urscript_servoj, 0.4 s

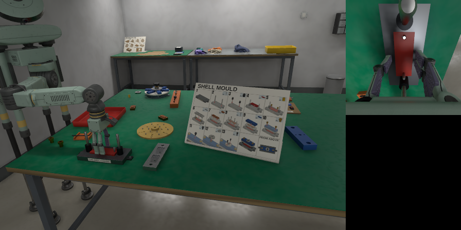R joints 53 91 -88 83 -89 92 11, 800 -116 50, 0 0 -100, 32 -95 0, 58. Torso joints 606. Base. Camera 1558 -678 552, -52 77 -38, 84 54 -5
servoj([0.9261, 1.5879, -1.5336, 1.4507, -1.5552, 1.6070, 0.1963])
rq_move(133)
set_torso([0.606])
set_base([0.000, 0.000, 0.0000])

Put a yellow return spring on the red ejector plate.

servoj([0.9099, 1.6458, -1.4813, 1.6164, -1.4899, 1.6509, 0.4192])
rq_move(148)
set_base([0.000, 0.000, 0.0001])
